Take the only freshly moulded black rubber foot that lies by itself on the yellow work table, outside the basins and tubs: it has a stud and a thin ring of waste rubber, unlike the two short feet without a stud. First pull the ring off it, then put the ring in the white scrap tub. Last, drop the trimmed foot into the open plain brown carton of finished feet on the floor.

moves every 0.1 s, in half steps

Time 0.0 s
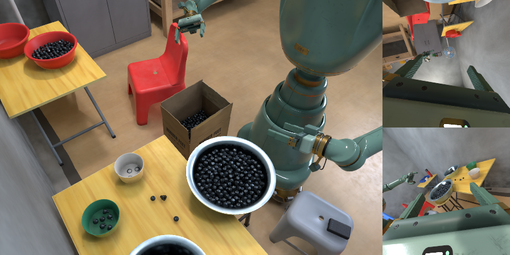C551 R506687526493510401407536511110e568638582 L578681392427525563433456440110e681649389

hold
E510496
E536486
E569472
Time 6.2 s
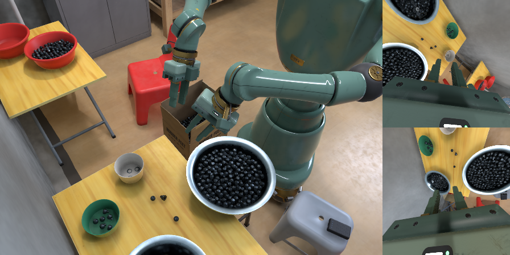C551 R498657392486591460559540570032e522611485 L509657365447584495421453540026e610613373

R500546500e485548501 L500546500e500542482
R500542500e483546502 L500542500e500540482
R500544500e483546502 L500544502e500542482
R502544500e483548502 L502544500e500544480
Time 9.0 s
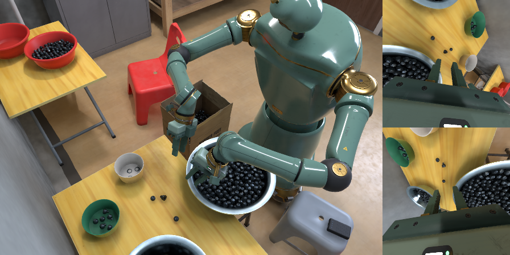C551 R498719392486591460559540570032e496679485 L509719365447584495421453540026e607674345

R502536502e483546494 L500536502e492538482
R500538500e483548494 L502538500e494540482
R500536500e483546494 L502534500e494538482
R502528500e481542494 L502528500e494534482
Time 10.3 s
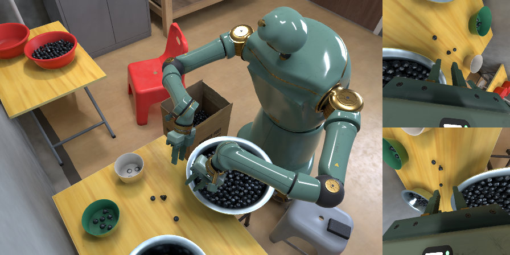C551 R497730390488591461559538571032e490693481 L508728365445584496424452544026e605685339

R462524449509496486500 L476490497497522505500
R458540441510494482500 L469488493496528507500
R460556440510494484500 L463488492496532507500
R469572454507496489500 L461492491496530507500
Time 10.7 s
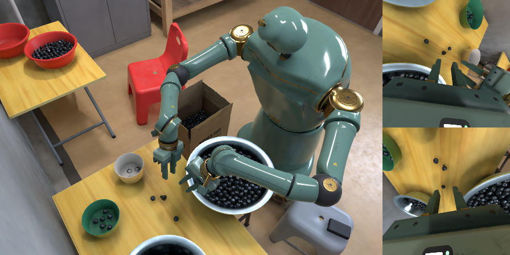C551 R489738378501595468560525576032e496692467 L501726364442582505436451559026e603685340

R480578471503498495500 L463496492496524507500
R487572485 L471502493497516503500
R492560490500500500500 L477506495498508502500
R497542495 L483506494
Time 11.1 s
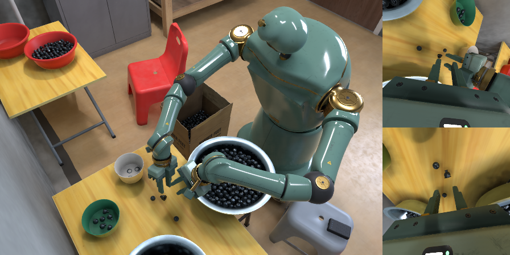C551 R485753373504595470560522577032e503697460 L495727362441580511445451568026e598686342

R499524496 L491506496
R498512500 L496502499500500500500
R500504500
L500498500
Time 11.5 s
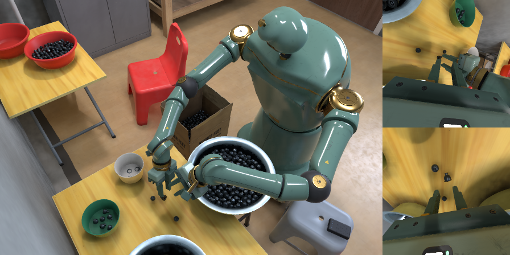C551 R485757373504595470560522577032e504698459 L493728361441580511445451568026e597686343

hold
hold
hold
R502514498
R505530497500498500500
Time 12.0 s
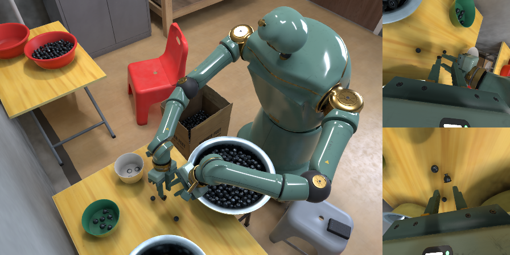C551 R485759372504595470560522577032e505698458 L493727361441580511445451568026e597686343

R505540497
R503540497500498500500
R503536495
R503526497
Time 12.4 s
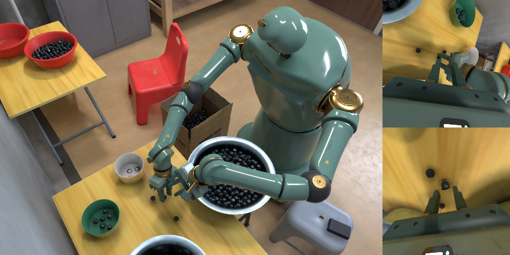C551 R486767371505595470559522578032e509701455 L493728361441580511445451568026e597686343

R502516498
R500508498
hold
hold
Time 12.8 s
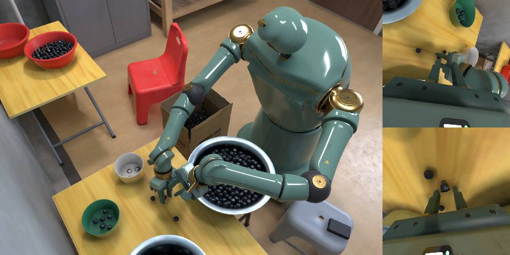C551 R486769371504595470559522578032e511702453 L493728361441580511445451568026e597686343

hold
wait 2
R502498502500500500484
hold
hold
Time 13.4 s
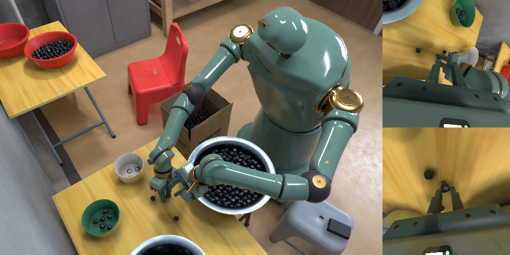C551 R486769371504595470559522578022e510702454 L493728361441580511445451568026e597686343

hold
hold
R500500500500500500492
hold
hold
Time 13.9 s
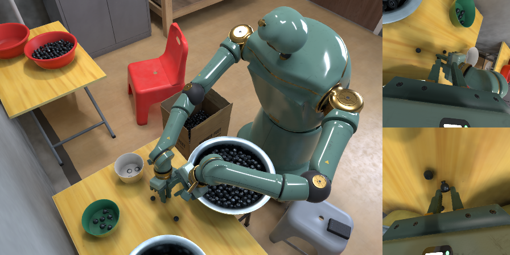C551 R486769371505595470559522578022e511702453 L493728361441580511445451568026e597686343

hold
R502480502 L497500503502502502500
R499460504498496502500 L495502505
R494442509493480513500 L490504506504502501500
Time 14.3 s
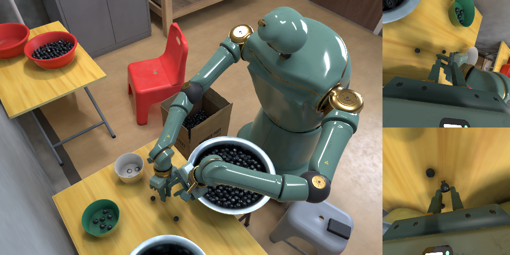C551 R486765371504595469558523578022e508701456 L492728362441580512447450568026e597687343

R489436512491462523500 L488506508504502501500
R487446513487450530500 L484508509505504503500
R489462512486444534500 L482510508505504503500
R488474510486442536500 L479512512507504504500
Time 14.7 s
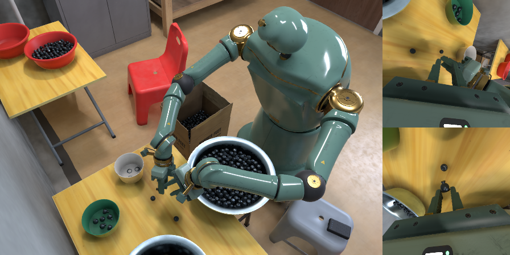C551 R483755374497592461524538589022e499699466 L489730363440578516449447567026e594689345

R488478510486442536500 L477512513507506504500
R488484508485442538500 L474514515509506504500
R490488508485442538500 L474514515509506506500
R490490508486442536500 L477514513507504506500
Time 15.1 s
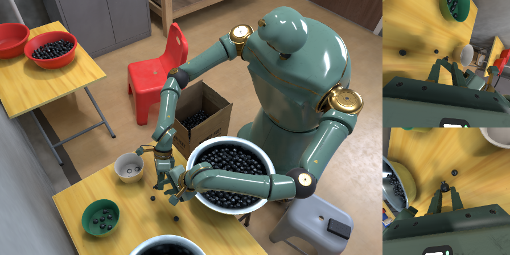C551 R481751375492586449474547584022e494700475 L483733366439575524453441566026e590692349

R490490508484442535500 L479512512507504504500
R492490508484442535500 L479508510507504504500
R492490508486442536500 L481508510505504503500
R492490508486442536500 L484508509505504503500
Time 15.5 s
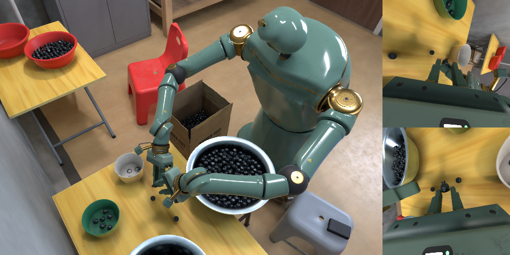C551 R479750377495578437431543558022e492701483 L479736368438572529457437564026e586695353

R493492511486444536500 L486508507
R493492511486448534500 L490506506503502503500
R496492507487454530500 L492502506
R497492505491466521500 L495502503502502500500
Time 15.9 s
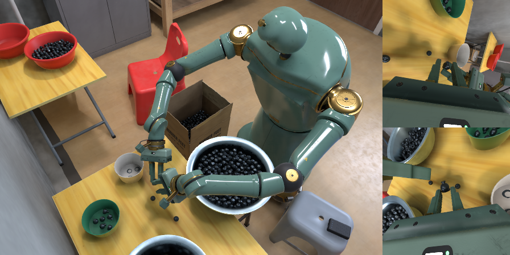C551 R477748379503571429407527523022e491701488 L476738369437571533459434563026e583696356

R499496504495476513500 L495500503502502500500
R499498504498488508500
R502498502499496504500
hold
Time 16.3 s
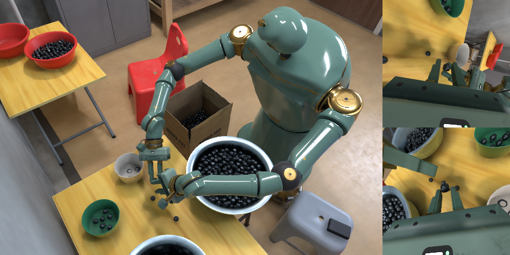C551 R477748379506569428403521512022e490702489 L476738370437570534460434563026e582696357

hold
hold
L497502505
L493506511498500502500
L490510516
